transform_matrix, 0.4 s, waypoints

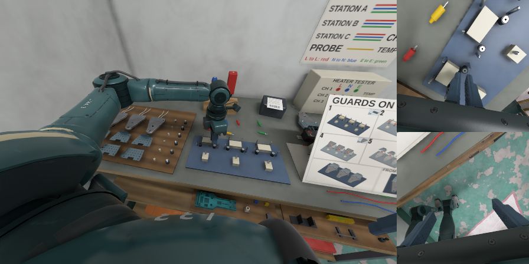R 346 -320 109, 0 0 -100, 0 -100 0, 110. L 463 171 58, 1 0 -100, -75 -66 -1, 10. Base. Head 29 43. Camera 101 40 455, 64 36 -68, 49 -87 0
right matrix: 1.000 -0.001 0.001 0.346 -0.001 -1.000 0.000 -0.320 0.001 0.000 -1.000 0.109; gripper: 0.110
left matrix: 0.663 -0.748 0.008 0.463 -0.748 -0.663 -0.001 0.171 0.006 -0.006 -1.000 0.058; gripper: 0.010
base: 0.000 0.000 0.000
head: 0.513 0.751

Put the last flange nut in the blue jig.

left matrix: 0.649 -0.760 0.011 0.471 -0.760 -0.649 0.002 0.322 0.006 -0.009 -1.000 0.073; gripper: 0.018
